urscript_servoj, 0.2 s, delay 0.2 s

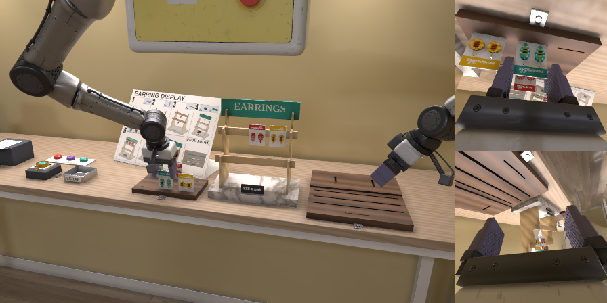R joints 48 84 -113 118 68 -6 -30, 240 -362 155, 26 51 -82, -89 45 0, 94. L joints 21 54 -77 110 15 -57 72, 332 273 61, 33 -1 -95, 3 100 0, 49. Torso joints 696. Base. Camera -703 -172 508, 92 21 -32, 23 -97 0
servoj([0.8363, 1.4731, -1.9762, 2.0666, 1.1796, -0.0990, -0.5248]) # right
rq_move(0) # right
servoj([0.3706, 0.9454, -1.3432, 1.9122, 0.2680, -0.9931, 1.2624]) # left
rq_move(121) # left
set_torso([0.696])
set_base([0.000, 0.000, 0.0000])

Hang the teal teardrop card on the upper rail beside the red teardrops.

servoj([0.8336, 1.4700, -1.9762, 2.0623, 1.1771, -0.0959, -0.5228]) # right
servoj([0.4743, 0.9388, -1.3239, 2.0397, 0.3714, -1.1583, 1.2459]) # left
rq_move(133) # left
set_torso([0.697])
